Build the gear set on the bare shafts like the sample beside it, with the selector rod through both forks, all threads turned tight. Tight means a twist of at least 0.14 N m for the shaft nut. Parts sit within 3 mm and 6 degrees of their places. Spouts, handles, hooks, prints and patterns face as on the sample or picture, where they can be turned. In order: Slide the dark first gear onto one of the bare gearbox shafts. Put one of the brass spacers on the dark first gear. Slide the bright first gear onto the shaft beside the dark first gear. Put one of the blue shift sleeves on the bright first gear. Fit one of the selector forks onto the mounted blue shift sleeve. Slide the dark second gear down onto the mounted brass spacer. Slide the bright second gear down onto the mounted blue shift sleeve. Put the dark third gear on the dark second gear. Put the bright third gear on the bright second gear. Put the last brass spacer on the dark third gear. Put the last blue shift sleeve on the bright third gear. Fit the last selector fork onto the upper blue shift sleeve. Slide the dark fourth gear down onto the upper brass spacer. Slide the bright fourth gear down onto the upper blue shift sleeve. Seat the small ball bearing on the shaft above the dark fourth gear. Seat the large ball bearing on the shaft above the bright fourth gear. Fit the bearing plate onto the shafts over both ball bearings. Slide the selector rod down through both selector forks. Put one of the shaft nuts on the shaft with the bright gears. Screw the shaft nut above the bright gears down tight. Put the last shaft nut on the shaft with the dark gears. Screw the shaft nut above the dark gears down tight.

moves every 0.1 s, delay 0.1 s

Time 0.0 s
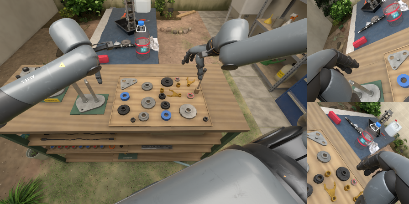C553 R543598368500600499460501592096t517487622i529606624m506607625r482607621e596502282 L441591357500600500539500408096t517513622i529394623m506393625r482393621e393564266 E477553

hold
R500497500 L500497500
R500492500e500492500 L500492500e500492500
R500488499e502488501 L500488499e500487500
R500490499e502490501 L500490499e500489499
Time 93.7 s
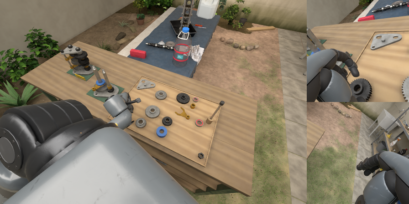C554 R642598246499600500568501573096t517487622i529606623m506607625r482607621e585502163 L470653354523597510536501407024t517482607i527425609m506457575r487460567e415604251 E543554

L548508485500494495500e525517501
L548508486500494495500e516513511
L548509487500494495500e515513515
L548511488500493495500e518514518
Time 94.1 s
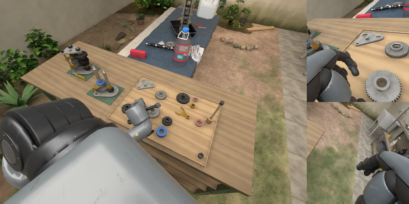C554 R642598246499600500568501573096t517487622i529606623m506607625r482607621e585502163 L491656348529595513545498411027t517483607i527424609m506456575r487460567e426611252 E543554

L548512489500493496500e517514524
L546513491500494496500e520513522
L541515493500495496500e519511522
L530515496500497497500e515507518
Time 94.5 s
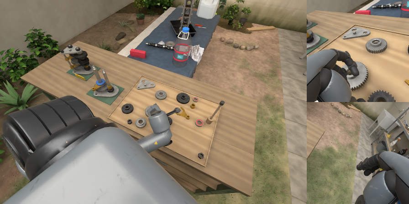C554 R642598246499600500568501573096t517487622i529606623m506607625r482607621e585502163 L512662343534593517554496416027t517483607i527424609m506456575r487460567e435618261 E543554

L518514498e511505509
L508509499e506502503
hold
L499500500500500500500
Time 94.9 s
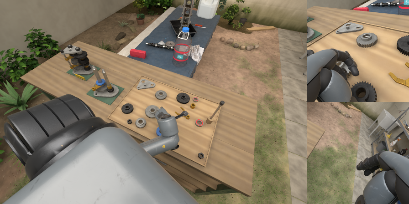C554 R642598246499600500568501573096t517487622i529606623m506607625r482607621e585502163 L520667342535592518556495417027t517483607i527424609m506456575r487460567e440620266 E543554

hold
L500501500
L500507500
L500514501
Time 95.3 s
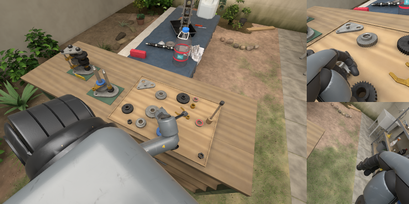C554 R642598246499600500568501573096t517487622i529606623m506607625r482607621e585502163 L519668342535592518556495417027t517483607i527424609m506456575r487460567e440620266 E543554

L500515501
L500512500
L500509500
L500506500
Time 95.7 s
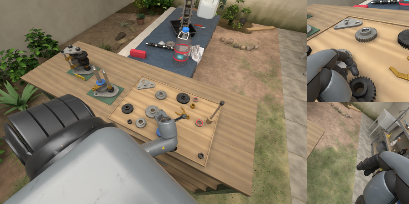C554 R642598246499600500568501573096t517487622i529606623m506607625r482607621e585502163 L519673343535592518556495417027t517483607i527424609m506456575r487460567e441620266 E543554

L500504500
hold
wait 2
Lt500497500i500503500
L500502499t500492500i499508500
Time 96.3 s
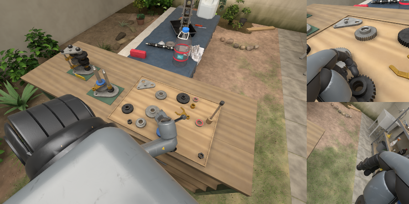C554 R642598246499600500568501573096t517487622i529606623m506607625r482607621e585502163 L520674343535592518556495417027t517483607i527424609m506456575r487460567e441620266 E543554

Lt500488500i499512500
Li499512500
Lt500493500i500499500
Lt500502499i500504498
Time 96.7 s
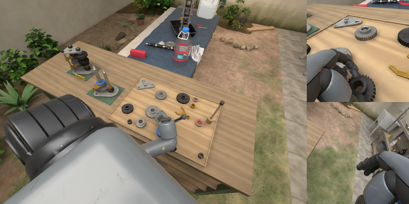C554 R642598246499600500568501573096t517487622i529606623m506607625r482607621e585502163 L520674343535592518556495417014t517475608i526432610m506456575r487460567e441620266 E543554

Lt501492496i499514493m500500497r500500497
Lt502483493i498523488
L499499500t502479492i498522487m500500497r500500497
L499490500t503476491i498525486m500500497r500500497
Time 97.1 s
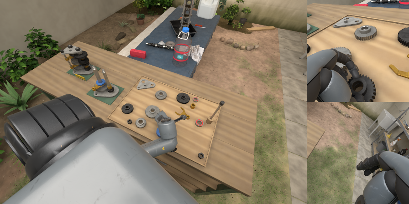C554 R642598246499600500568501573096t517487622i529606623m506607625r482607621e585502163 L520675343535592518556495417014t517476607i526433609m506456572r487460564e441620266 E543554

L499479502500499500500t504475490m500500497r500500497
L494470508500498500500t505475489i498525485m500500497r500500497e498500503
L487466516500496500500i498525484m500500497r500500497e497500506
L479467524501493500500e498500506
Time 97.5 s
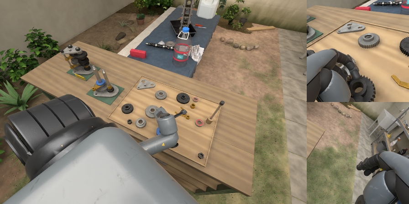C554 R642598246499600500568501573096t517487622i529606623m506607625r482607621e585502163 L517665345534592518558494418013t514475607i526434610m506456569r487460561e440620266 E543554

L473471529501490500500t507475489i498525483m500500497r500499497e500500507
L469474530500489500500e500500508
L467475530500489500500e500500509
L466476529500489500500t507475488m500499498r500499499e500500510
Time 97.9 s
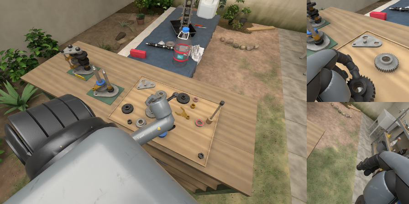C554 R642598246499600499568501573096t517487622i529606623m506607625r482607621e585502163 L505653358532592523569494428013t514475608i526434610m506456565r487459558e440620269 E543554

L465477528500490501500e501500512
L464477528500489501500e500500513
L463477527501489500500e500500514
L463477526501489500500e500500514
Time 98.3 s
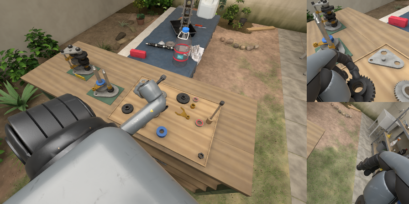C554 R642598246499600500568501573096t517487622i529606623m506607625r482607621e585502163 L489643371528592528580494440013t515475608i526434610m506455564r487458557e440620274 E543554

L462478525500489501500e500499516
L462478524500490501500e499498518
L460478524500489501500e499497518
L460479523500489500500e498496519
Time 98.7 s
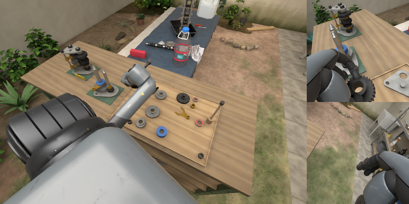C554 R642598246499600500568501573096t517487622i529606623m506607625r482607621e585502163 L472633382523592532588494454013t515475608i526434610m506455564r487458557e440619281 E543554

L459479522500489500500
L458481521500489501500t508475488i498526482r500499500
L458481520501489501500
L457482519501489501500e493492519
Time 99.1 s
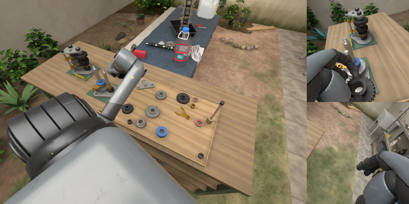C554 R642598245499600500568501573096t517487622i529606623m506607625r482607621e585502163 L453625392517592535595494469014t516475608i526434610m506455564r486458557e439618290 E543554

L456484518500489501500e491491519
L456487516500490500500e492491516
L458492513500491500500e492492512
L469500508500494501500
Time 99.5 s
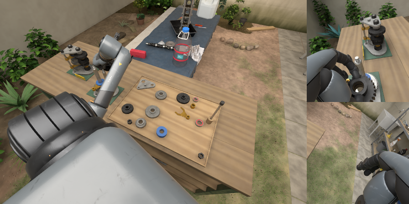C554 R642598245499600500568501573096t517487622i529606623m506607625r482607621e585502163 L431619400511592537599494486014t517475608i526434610m506455564r486457557e435613299 E543554

L481506504501497501500
L491505501
hold
L500499499
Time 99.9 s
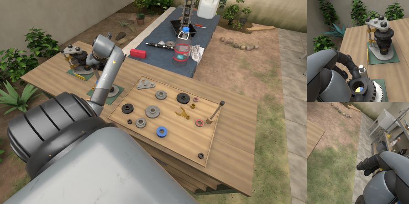C554 R642598245499600499568501573096t517487622i529606623m506607625r482607621e585502163 L426621402509592538599495489014t517475608i526434610m506455564r486457557e434613299 E543554

hold
L500500499
L498505498
L497510497
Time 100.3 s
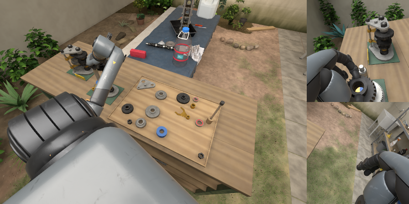C554 R642598245499600499568501573096t517487622i529606623m506607625r482607621e585502163 L426622402509592538599495489014t517475608i526434610m506455564r486457557e434613298 E543554

L498513497
L500513499
L500514499
L501514499
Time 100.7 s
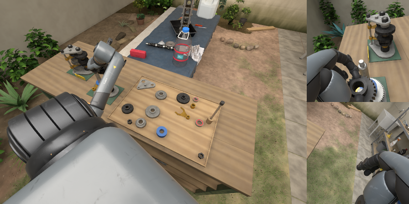C554 R642598245499600499568501573096t517487622i529606623m506607625r482607621e585502163 L425628401509592538599495489014t517475608i526434610m506455564r486457557e434614295 E543554

L500519499
L499528499e499502493
L498534500e500502492
L499539499e503503492
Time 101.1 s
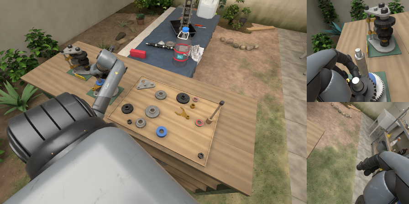C554 R642598246499600500568501573096t517487622i529606623m506607625r482607621e585502163 L425639401509592538599495489014t517475608i526434610m506455564r486457557e435615292 E543554

L499541499e503504493
L499536499
L499526499
L499516499
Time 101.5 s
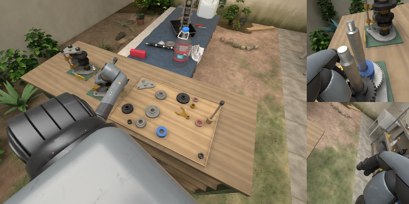C554 R642598245499600499568501573096t517487622i529606623m506607625r482607621e585502163 L425654401509592538599495489014t517475608i526434610m506455564r486457557e436616290 E543554

L499510498
L499507499
L499504499
hold
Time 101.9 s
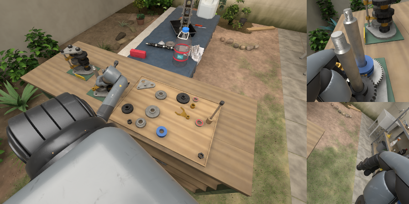C554 R642598246499600500568501573096t517487622i529606623m506607625r482607621e585502163 L425657402509592539599495489014t518475608i526434610m506455564r486457557e437617290 E543554

hold
Lt504480492i499521487
Lt501493498i499508497
L499503499t500501500i500500501
Lt500501500i500499500
